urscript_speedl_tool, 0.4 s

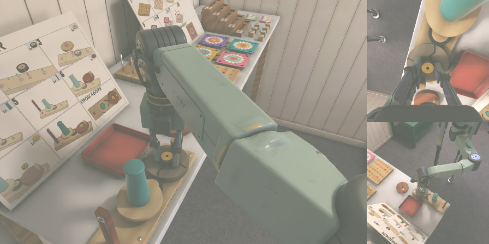R -33 423 394, 0 100 0, -100 0 8, 28. Camera 485, 1 64 77, 100 -1 0

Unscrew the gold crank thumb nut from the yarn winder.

speedl(in_tool([0.000, 0.000, 0.000, 0.00, 0.00, 2.09]), a=5)
rq_move(170)
